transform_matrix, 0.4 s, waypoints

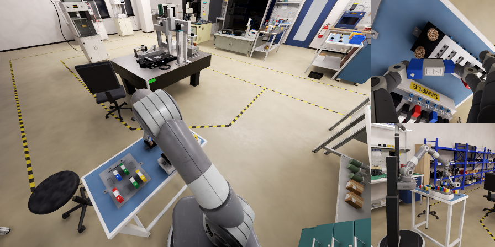R 611 303 130, 5 -2 -100, 95 -32 6, 80, tips 0 -55 175, 30 95 176, 0 49 177, -30 104 173. Base. Camera 20 146 809, 69 -10 -72, -14 -99 0
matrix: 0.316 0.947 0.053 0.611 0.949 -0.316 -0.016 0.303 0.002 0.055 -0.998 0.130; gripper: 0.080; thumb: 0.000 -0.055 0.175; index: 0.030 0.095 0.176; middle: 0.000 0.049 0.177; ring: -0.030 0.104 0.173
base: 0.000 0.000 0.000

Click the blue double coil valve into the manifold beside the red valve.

matrix: -0.375 0.926 0.049 0.664 0.927 0.374 0.020 0.252 0.000 0.053 -0.999 0.123; gripper: 0.066; thumb: 0.000 -0.007 0.163; index: 0.030 0.094 0.176; middle: 0.000 -0.016 0.150
